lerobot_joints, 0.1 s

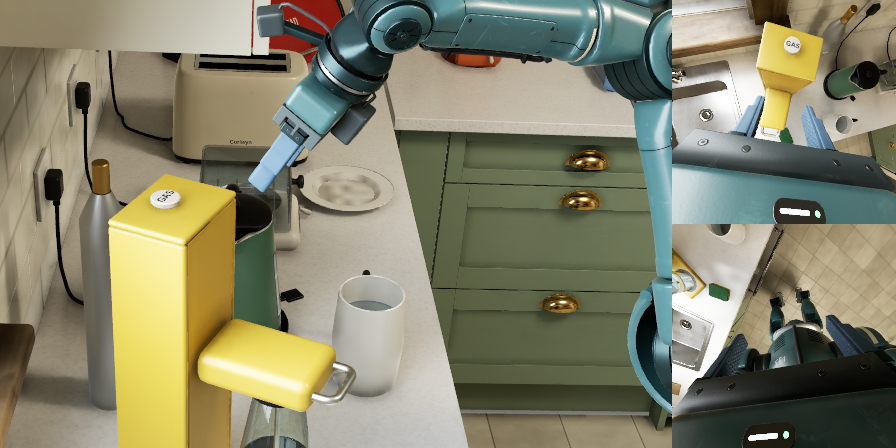R joints 160 6 -108 72 -22 106 -115, 288 11 1435, 0 0 -100, 0 -100 0, 110. L joints 155 -9 110 79 48 77 136, 427 492 1415, 47 17 -86, 35 -94 0, 53. Torso joints 478. Camera -255 1216 1924, 55 -67 -50, -74 -66 6
{"right_j1.pos": 160.0, "right_j2.pos": 6.0, "right_j3.pos": -107.6, "right_j4.pos": 72.3, "right_j5.pos": -21.7, "right_j6.pos": 106.1, "right_j7.pos": -115.0, "right_grip.pos": 100, "left_j1.pos": 154.8, "left_j2.pos": -9.1, "left_j3.pos": 110.1, "left_j4.pos": 79.1, "left_j5.pos": 47.8, "left_j6.pos": 76.7, "left_j7.pos": 136.4, "left_grip.pos": 48, "t1.pos": 477.8}

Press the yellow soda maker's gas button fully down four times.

{"right_j1.pos": 160.0, "right_j2.pos": 6.0, "right_j3.pos": -107.6, "right_j4.pos": 72.3, "right_j5.pos": -21.7, "right_j6.pos": 106.0, "right_j7.pos": -115.0, "right_grip.pos": 100, "left_j1.pos": 156.0, "left_j2.pos": -11.0, "left_j3.pos": 109.3, "left_j4.pos": 82.2, "left_j5.pos": 47.3, "left_j6.pos": 76.9, "left_j7.pos": 134.9, "left_grip.pos": 84, "t1.pos": 477.8}
